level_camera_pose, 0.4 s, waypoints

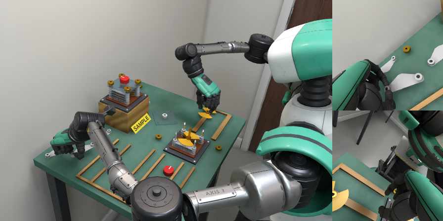R 195 608 907, -1 100 0, 87 1 -50, 14, tips 15 26 124, 15 67 126, 6 43 75, -10 40 66, -22 39 60. L -241 681 695, 0 100 0, 84 -1 -55, 2, tips 18 -33 107, 18 -57 108, 7 -44 63, -10 -41 57, -22 -41 52. Base. Camera 709, 5 57 82, 100 -8 0
R549652477499600500587501450014t500500500i500500500m500500500r500500500l500500500 L440670424500600500584499445002t500500500i500500500m500500500r500500500l500500500 B500500500

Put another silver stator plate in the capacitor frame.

L453663428500600500572500431000t500496498i501506497m500499499r500499499l500499499
